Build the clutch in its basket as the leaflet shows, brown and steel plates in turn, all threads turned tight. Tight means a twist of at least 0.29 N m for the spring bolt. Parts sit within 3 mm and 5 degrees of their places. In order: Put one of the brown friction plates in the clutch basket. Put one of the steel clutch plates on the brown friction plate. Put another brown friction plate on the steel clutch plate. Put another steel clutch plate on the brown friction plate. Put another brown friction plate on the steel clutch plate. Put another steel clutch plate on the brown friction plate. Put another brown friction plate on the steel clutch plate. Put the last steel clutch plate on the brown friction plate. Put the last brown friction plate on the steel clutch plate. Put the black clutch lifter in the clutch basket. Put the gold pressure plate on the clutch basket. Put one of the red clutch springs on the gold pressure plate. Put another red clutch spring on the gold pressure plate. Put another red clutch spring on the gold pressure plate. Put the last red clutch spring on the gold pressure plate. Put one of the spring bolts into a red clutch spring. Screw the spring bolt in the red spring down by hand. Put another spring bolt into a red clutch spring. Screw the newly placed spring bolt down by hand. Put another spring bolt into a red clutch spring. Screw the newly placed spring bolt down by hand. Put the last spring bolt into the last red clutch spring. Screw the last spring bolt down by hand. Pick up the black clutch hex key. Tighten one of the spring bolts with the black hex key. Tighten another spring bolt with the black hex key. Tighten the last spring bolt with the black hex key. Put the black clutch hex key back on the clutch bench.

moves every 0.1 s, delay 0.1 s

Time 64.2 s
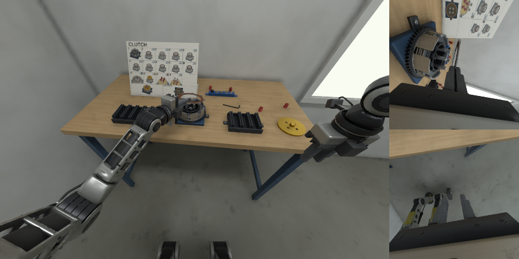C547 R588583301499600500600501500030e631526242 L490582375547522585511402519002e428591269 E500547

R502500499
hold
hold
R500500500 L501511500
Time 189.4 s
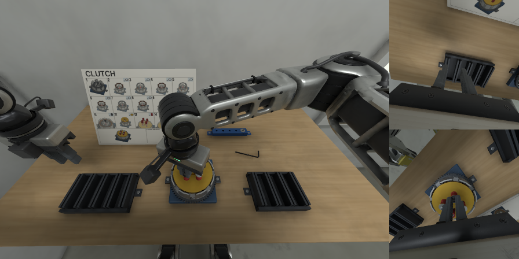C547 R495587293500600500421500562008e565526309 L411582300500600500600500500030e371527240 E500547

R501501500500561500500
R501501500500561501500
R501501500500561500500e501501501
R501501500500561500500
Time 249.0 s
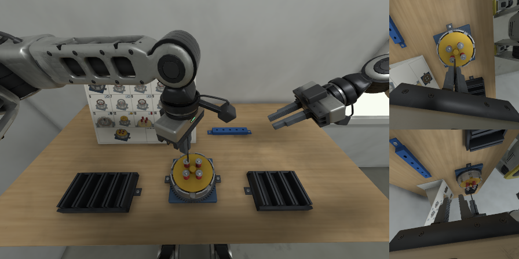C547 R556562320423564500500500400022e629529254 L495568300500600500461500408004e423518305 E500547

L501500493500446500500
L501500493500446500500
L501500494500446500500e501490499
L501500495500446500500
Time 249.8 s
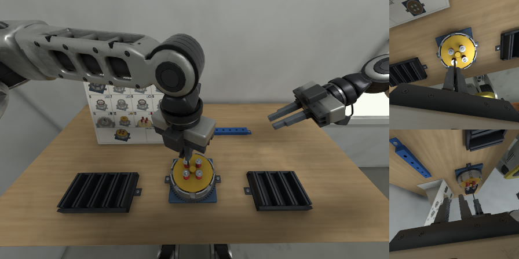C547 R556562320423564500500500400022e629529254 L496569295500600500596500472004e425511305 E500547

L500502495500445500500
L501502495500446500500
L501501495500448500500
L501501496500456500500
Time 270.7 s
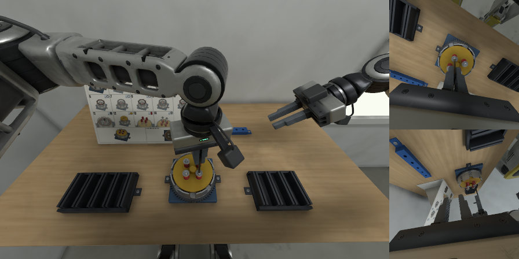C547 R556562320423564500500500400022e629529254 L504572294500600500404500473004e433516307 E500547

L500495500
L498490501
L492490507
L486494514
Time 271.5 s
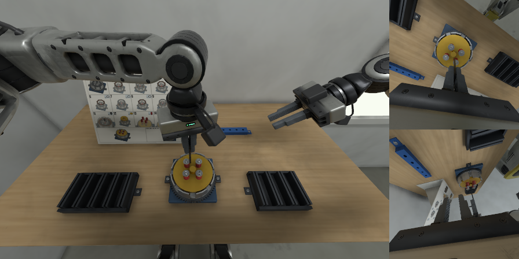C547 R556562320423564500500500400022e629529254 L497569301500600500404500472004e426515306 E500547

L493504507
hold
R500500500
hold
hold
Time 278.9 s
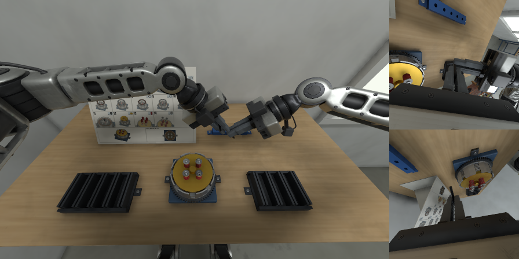C547 R527574320423564500500500400004e622534270 L525569318565576500576435500004e418530304 E500547

hold
L500500499500500500518
hold
L500500500
hold
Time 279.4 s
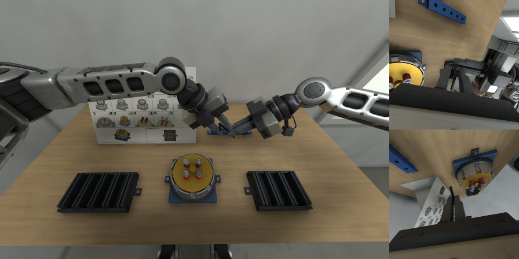C547 R527574320423564500500500400004e622534270 L525569318565576500576435500022e418530304 E500547

L495494500
L485483500
L474478499500500503538e480484492
L466480496500500508500e479479490
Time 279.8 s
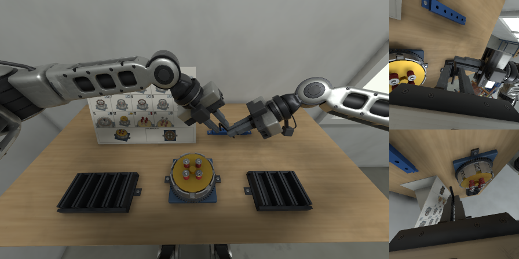C547 R527574320423564500500500400004e622534270 L519564318563577500577437500037e413527302 E500547

R501502500504497498500 L462488493500500514500e484477491
R503505500510492496500 L460496491500500519500
R505507501516485493500 L458500490500500522500
R507510501521480491500 L457502489500500523500
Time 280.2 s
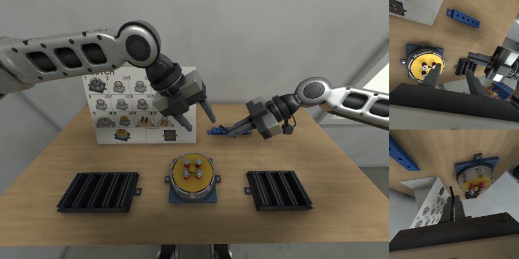C547 R528576320427568500512513402004e621534271 L502560314542591500591458500060e408518299 E500547

R508512502523476490500 L457502489500500523500
R508513502523474489500 L458501489500500523500
R508512502522473489500 L461501490499500521500e501482496
R508512502521473489500 L466500492499500518500
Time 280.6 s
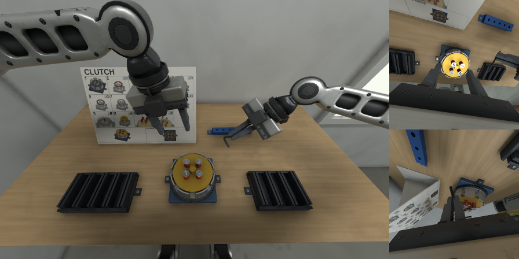C547 R532581321439579500550539423004e620535273 L484561309511599500599489500060e407510296 E500547

R509512502520472490500 L476500495500500513500
R508512501519471490500
R508511502518470489500 L498500499
R509512502517469489500e495497508 L500500500
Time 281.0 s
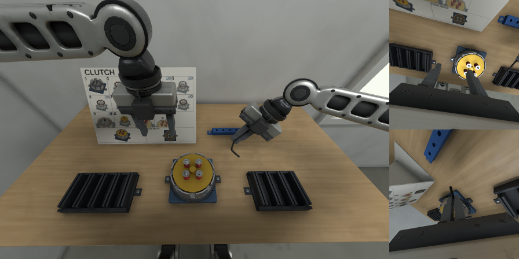C547 R535586321450586500578546458004e619535275 L478561308500600500600500500060e407508296 E500547

R509511502515469489500
R509511501514469489500
R508511501513468489500
R508512501511467490500
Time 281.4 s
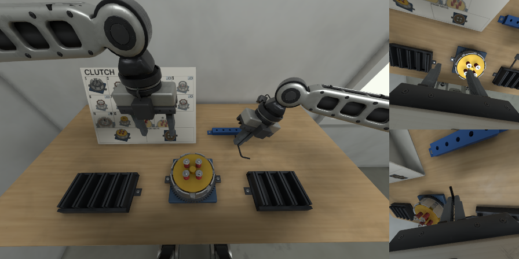C547 R539591322466594500593533515004e616535279 L478561308500600500600500500060e407508296 E500547

R509511502510466490500
R509511502509466489500
R509510502508466489500e492496510
R508511502506466489500
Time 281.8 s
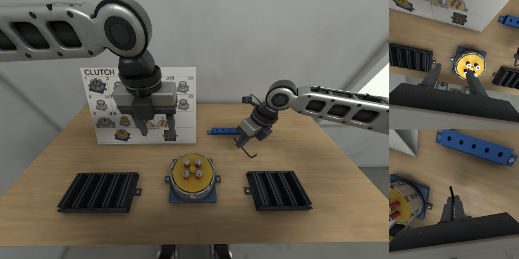C547 R543596323481598500577515562004e613535283 L478561308500600500600500500060e407508296 E500547

R509510502505466489500
R508511501503465489500
R512515502502470491500
R517523504501479494500
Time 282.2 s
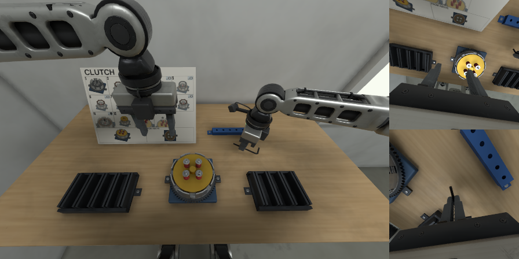C547 R547601324496600500539502592004e610535286 L478561308500600500600500500060e407508295 E500547

R516524504500488496500
R508517502
R502510501
R500508500
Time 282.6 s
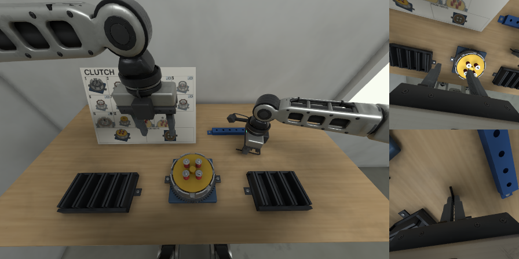C547 R551609325500600499529501596004e610537286 L478561308500600500600500500060e407508295 E500547

R500506500
hold
hold
hold
R499500500500500500520
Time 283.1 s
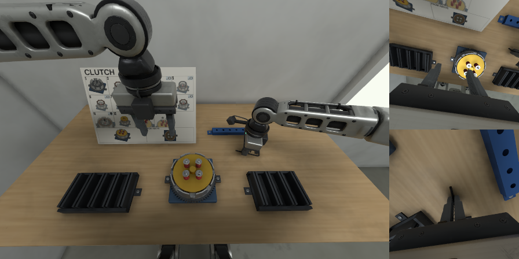C547 R551611325500600500530500596004e610538286 L478561308500600500600500500060e407508296 E500547

hold
R500500500
hold
R500491500
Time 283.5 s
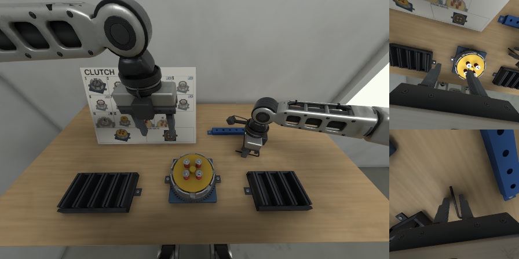C547 R551611325500600500530500596024e609538286 L478561308500600500600500500060e407508296 E500547

R500476499
R500464496500500500536e506482497
R500458489e509479494
R500457481
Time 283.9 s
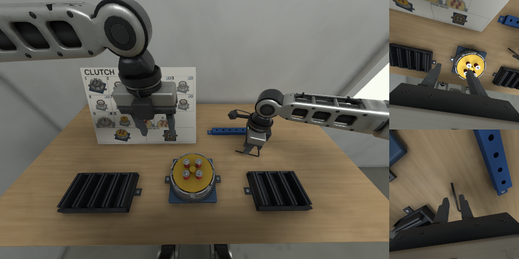C547 R551600323500600500530500596051e612532284 L478561308500600500600500500060e407508295 E500547

R501457474500500500500
R501461472
R500468475
R500478483
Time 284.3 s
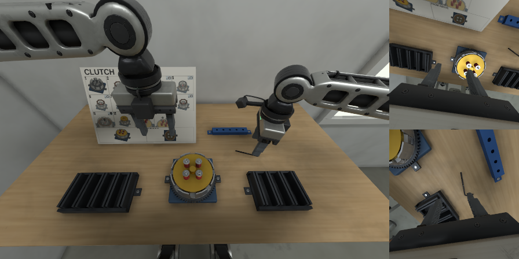C547 R551583314500600500529500596060e615527280 L478561308500600500600500500060e407508296 E500547

hold
R500498499
hold
hold
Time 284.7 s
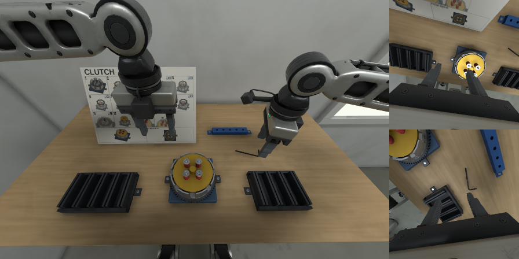C547 R552578310500600500529500596060e617525279 L478561308500600500600500500060e407508295 E500547

hold
hold
hold
hold
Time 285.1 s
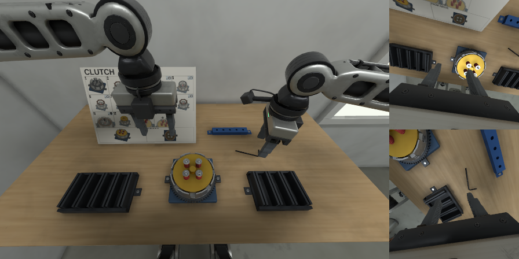C547 R551578310500600500529500596060e617525279 L478561308500600500600500500060e407508295 E500547

hold
hold
hold
hold
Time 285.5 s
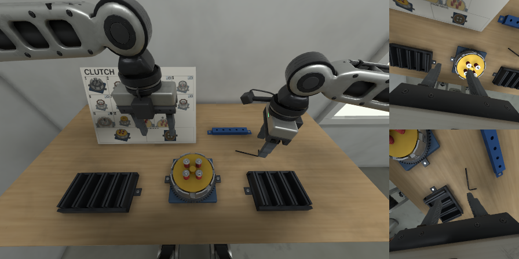C547 R551578310500600500529500596060e617525279 L478561308500600500600500500060e407508295 E500547

done
